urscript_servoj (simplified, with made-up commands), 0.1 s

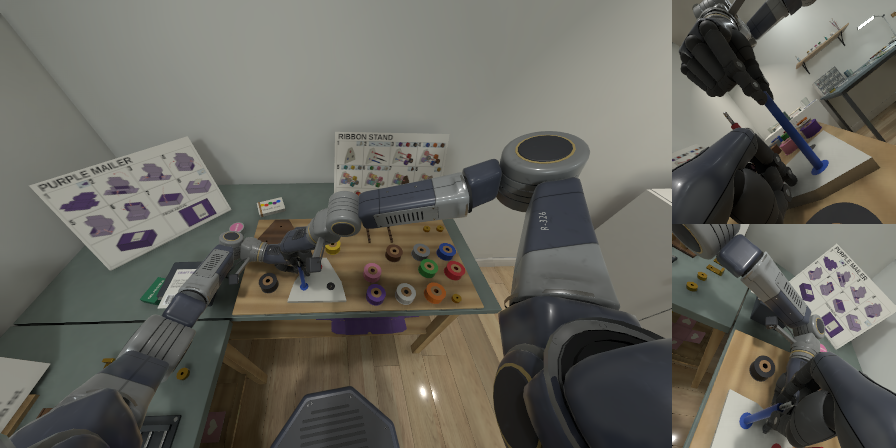R joints 24 98 -110 99 86 -34 15, 443 34 136, 0 -1 -100, 43 90 -1, 0, tips 15 35 124, 16 56 126, 7 44 64, -10 41 57, -22 41 52. L joints 19 46 -52 36 113 -91 -108, 487 23 29, -16 -63 -76, 20 73 -65, 0, tips 21 -44 80, 22 -48 125, 6 -44 75, -10 -40 66, -23 -38 59. Torso joints 582. Base. Camera 111 -13 643, 67 -10 -73, -15 -99 0
right: servoj([0.4195, 1.7107, -1.9112, 1.7336, 1.4974, -0.5854, 0.2546])
right: rq_move(255)
right: set_thumb([0.015, 0.035, 0.124])
right: set_index([0.016, 0.056, 0.126])
right: set_middle([0.007, 0.044, 0.064])
right: set_ring([-0.010, 0.041, 0.057])
right: set_little([-0.022, 0.041, 0.052])
left: servoj([0.3350, 0.8091, -0.9044, 0.6272, 1.9756, -1.5937, -1.8930])
left: rq_move(255)
left: set_thumb([0.021, -0.044, 0.080])
left: set_index([0.022, -0.048, 0.125])
left: set_middle([0.006, -0.044, 0.075])
left: set_ring([-0.010, -0.040, 0.066])
left: set_little([-0.023, -0.038, 0.059])
set_torso([0.582])
set_base([0.000, 0.000, 0.0000])

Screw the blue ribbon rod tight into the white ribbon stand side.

right: servoj([0.3804, 1.7624, -1.9526, 1.8039, 1.1992, -0.6284, 0.7897])
right: set_thumb([0.016, 0.050, 0.119])
right: set_index([0.019, 0.039, 0.119])
right: set_middle([0.007, 0.045, 0.063])
right: set_ring([-0.010, 0.042, 0.056])
right: set_little([-0.021, 0.041, 0.051])
left: servoj([0.3297, 0.8028, -0.9104, 0.6115, 1.9626, -1.5875, -1.9063])
left: set_index([0.020, -0.034, 0.119])
left: set_ring([-0.010, -0.041, 0.066])
set_torso([0.581])
set_base([0.000, 0.000, 0.0002])
